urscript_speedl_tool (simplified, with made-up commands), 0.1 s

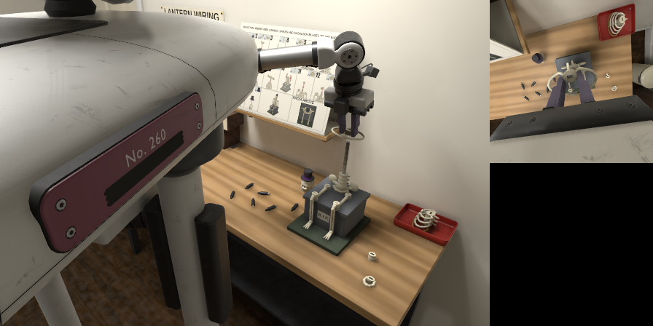R 268 379 831, 18 97 19, 73 0 -68, 24. Base. Camera 1482, -1 50 87, 100 2 0

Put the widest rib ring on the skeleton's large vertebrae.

speedl(in_tool([-0.011, 0.002, 0.031, 0.00, 0.00, 0.00]), a=5)
rq_move(220)
set_base([0.000, 0.000, 0.00])
